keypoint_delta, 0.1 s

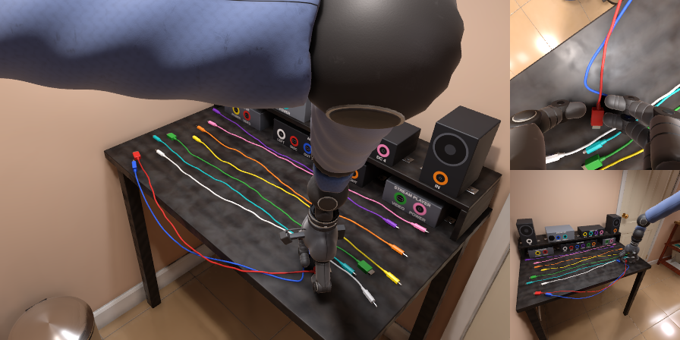R 140 766 640, 0 100 9, -11 -9 99, 26, tips 0 -25 158, 15 24 160, -15 24 160. Base. Camera 775, 1 60 80, 100 -1 0

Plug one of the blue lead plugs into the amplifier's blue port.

R500501497502499484501503493t500499500i500500499m500500500 B500500500
